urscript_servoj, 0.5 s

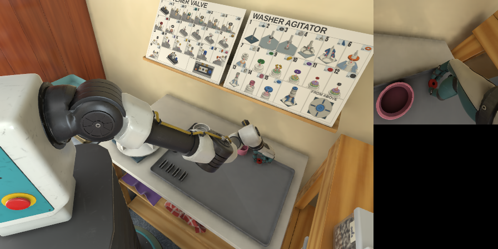R joints -8 52 42 23 -44 86, 152 -794 20, 0 0 -100, -18 -98 0, 23, tips 15 26 125, 24 63 126, 7 64 125, -10 40 64, -21 39 58. Torso joints 426. Base. Camera -339 -256 820, 70 -22 -68, -27 -96 3
servoj([-0.1392, 0.9150, 0.7365, 0.4046, -0.7733, 1.5048])
rq_move(194)
set_thumb([0.015, 0.026, 0.125])
set_index([0.024, 0.063, 0.126])
set_middle([0.007, 0.064, 0.125])
set_ring([-0.010, 0.040, 0.064])
set_little([-0.021, 0.039, 0.058])
set_torso([0.426])
set_base([0.000, 0.000, 0.0000])

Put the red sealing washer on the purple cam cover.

servoj([-0.3143, 0.9850, 0.9930, 0.4555, -0.9589, 1.7547])
rq_move(234)
set_thumb([0.015, 0.034, 0.123])
set_index([0.023, 0.060, 0.125])
set_middle([0.006, 0.061, 0.124])
set_ring([-0.010, 0.041, 0.060])
set_little([-0.021, 0.040, 0.055])
set_base([0.000, 0.000, 0.0005])
